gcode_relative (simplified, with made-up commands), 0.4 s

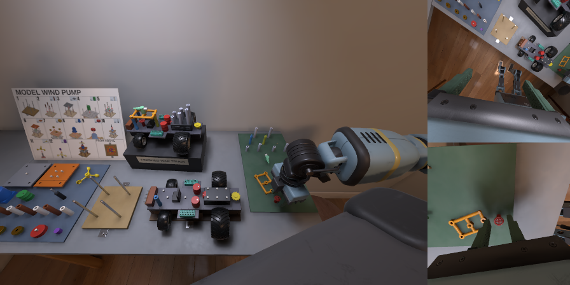R 334 -313 41, 0 -1 -100, -99 16 0, 35. L 367 225 464, 0 0 -100, 0 -100 0, 110. Base. Head -20 45. Camera 190 -28 535, 67 -24 -71, -34 -94 0

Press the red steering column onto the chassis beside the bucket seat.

T1 G91 G1 X-0.3 Y-0.2 Z-5.8
